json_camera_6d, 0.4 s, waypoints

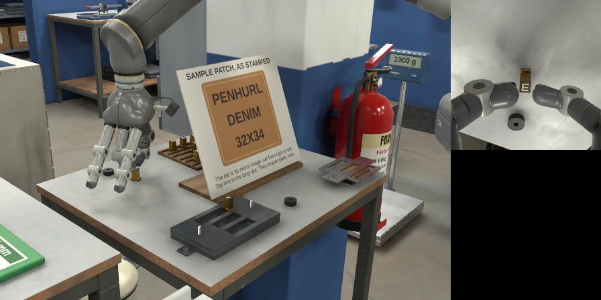R -196 36 1067, -1 93 35, -28 34 -90, 13, tips 0 -19 158, 30 125 157, 0 17 160, -30 124 157. Base. Camera 446, 1 -94 -35
{"arm": {"position": [-0.196, 0.036, 1.067], "rotation": [0.959, 0.111, -0.260, -0.282, 0.337, -0.898], "gripper": 0.013, "thumb": [0.000, -0.019, 0.158], "index": [0.030, 0.125, 0.157], "middle": [0.000, 0.017, 0.160], "ring": [-0.030, 0.124, 0.157]}, "base": [0.000, 0.000, 0.000]}

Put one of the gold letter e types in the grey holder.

{"arm": {"position": [-0.196, 0.040, 1.068], "rotation": [0.957, 0.114, -0.268, -0.291, 0.336, -0.896], "gripper": 0.013, "thumb": [0.000, -0.019, 0.158], "index": [0.030, 0.126, 0.157], "middle": [0.000, 0.016, 0.159], "ring": [-0.030, 0.125, 0.157]}, "base": [0.000, 0.000, 0.000]}
